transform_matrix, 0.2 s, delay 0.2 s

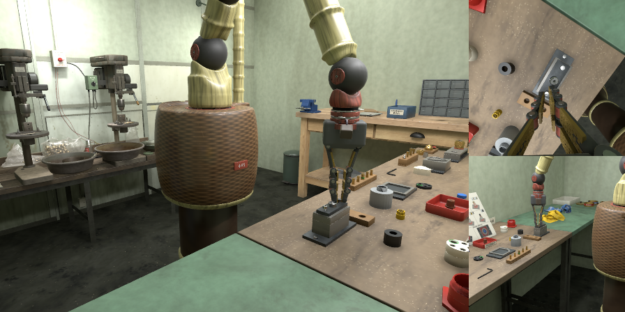R 587 -22 906, 1 0 -100, -81 -59 -1, 9. Base. Camera 963 -682 1174, -74 63 -23, 65 76 -1
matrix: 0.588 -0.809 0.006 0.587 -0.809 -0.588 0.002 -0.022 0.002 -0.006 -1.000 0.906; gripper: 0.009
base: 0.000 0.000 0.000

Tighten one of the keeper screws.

matrix: -0.117 -0.993 0.007 0.592 -0.993 0.117 -0.002 -0.021 0.001 -0.007 -1.000 0.906; gripper: 0.005
